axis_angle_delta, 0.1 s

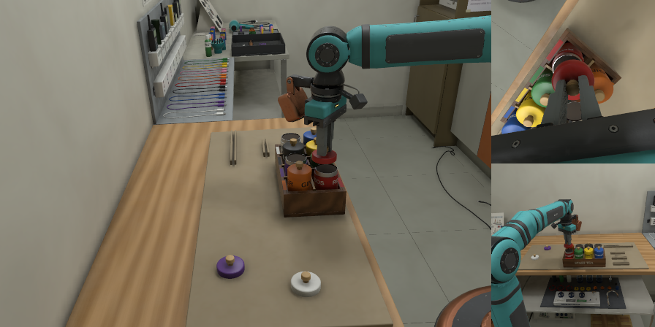R 617 52 1019, 0 1 -100, 33 94 1, 16. Camera 497 961 1466, 29 -84 -47, -95 -30 -5

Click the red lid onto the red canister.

position: -0.5 -0.5 -1.7; rotation: -0.91 0.41 0.05 0.3; gripper: 0.0
